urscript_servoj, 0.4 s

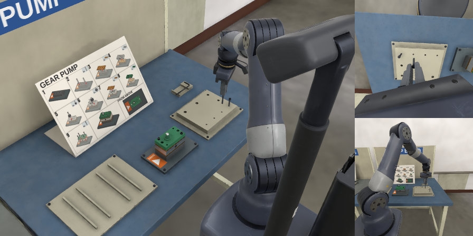R joints 39 39 79 0 63 -60, 442 -307 139, 0 0 -100, -36 93 0, 8. Torso joints 535. Base. Camera -222 700 1081, 49 -55 -67, -74 -68 2
servoj([0.6772, 0.6752, 1.3702, -0.0007, 1.0940, -1.0444])
rq_move(236)
set_torso([0.535])
set_base([0.000, 0.000, 0.0000])

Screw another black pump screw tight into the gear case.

servoj([0.5676, 0.5746, 1.4350, -0.0004, 1.1348, -1.5877])
rq_move(255)
set_base([0.000, 0.000, -0.0002])
